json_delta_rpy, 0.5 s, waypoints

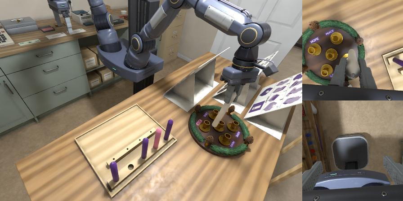R 373 -58 336, 0 0 -100, 0 -100 0, 110. L 143 761 278, 11 18 -98, 87 -49 1, 21. Base. Camera 667 812 643, -55 -46 -69, -70 71 9

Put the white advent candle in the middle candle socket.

{"right": {"position": {"x": -0.7, "y": 0.2, "z": 0.3}, "rotation": {"roll": 0.0, "pitch": -0.1, "yaw": 0.0}}, "left": {"position": {"x": -89.6, "y": 15.5, "z": -28.7}, "rotation": {"roll": 0.0, "pitch": 0.1, "yaw": 0.4}, "grip": 0.00}, "base": {"forward": -0.1, "left": 0.0, "turn_left": 0.0}}
